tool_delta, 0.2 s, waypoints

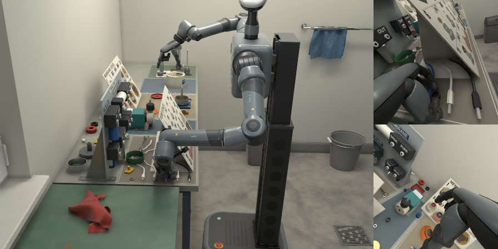R -91 626 2176, 1 100 0, -99 1 -15, 71, tips 17 -13 122, 29 105 123, 6 44 75, -13 40 67. L -57 938 1534, 29 95 13, 50 -4 -87, 6, tips 17 -30 107, 25 -60 109, 6 -44 67, -13 -40 59. Base. Camera 949, 1 41 91, 100 -1 0

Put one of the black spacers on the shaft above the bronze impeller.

R500500500t500500500i499500500m500500500r500500500 L504503478500500500494t502493497i500507496m500500498r500500499 B500500500
